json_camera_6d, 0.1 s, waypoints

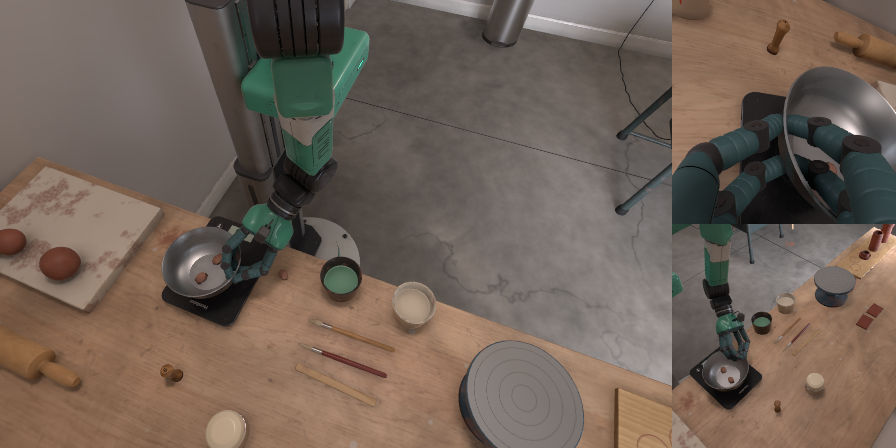R -192 92 729, -59 78 23, -81 -57 -15, 0, tips 19 -5 145, 18 7 146, -18 9 146, -18 -4 145. Camera 749, 0 -52 -86
{"arm": {"position": [-0.192, 0.092, 0.729], "rotation": [-0.012, 0.278, -0.961, -0.810, -0.565, -0.153], "gripper": 0.000, "thumb": [0.019, -0.005, 0.145], "index": [0.018, 0.007, 0.146], "middle": [-0.018, 0.009, 0.146], "ring": [-0.018, -0.004, 0.145]}}

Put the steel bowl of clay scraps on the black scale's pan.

{"arm": {"position": [-0.192, 0.098, 0.744], "rotation": [-0.011, 0.279, -0.960, -0.809, -0.567, -0.155], "gripper": 0.000, "thumb": [0.018, 0.018, 0.131], "index": [0.018, -0.026, 0.123], "middle": [-0.018, -0.024, 0.125], "ring": [-0.018, 0.025, 0.126]}}
